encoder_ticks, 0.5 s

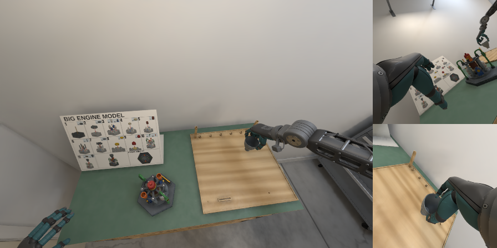R joints 103 76 -120 106 79 -36 14, 546 -368 141, 1 -1 -100, 93 36 1, 37, tips 16 12 125, 14 83 125, 6 45 63, -10 42 56. L joints 92 131 -137 126 12 40 38, 299 376 149, 64 -42 -64, -55 34 -76, 96, tips 15 12 123, 21 -106 124, 4 -106 125, -13 -107 122. Torso joints 503. Base. Camera 235 -9 721, 62 -8 -78, -12 -99 0
3221,2910,678,3253,2942,1644,2213,37,16,12,125,14,83,125,6,45,63,-10,42,56,3100,3544,489,3480,2182,2507,2477,96,15,12,123,21,-106,124,4,-106,125,-13,-107,122,503,0,0,2048

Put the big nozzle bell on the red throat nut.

3264,2845,678,3399,2862,1596,2351,22,16,29,123,16,66,124,6,45,63,-10,43,56,3098,3545,491,3481,2182,2507,2479,96,15,12,123,21,-106,124,4,-106,125,-13,-107,122,501,0,0,2048
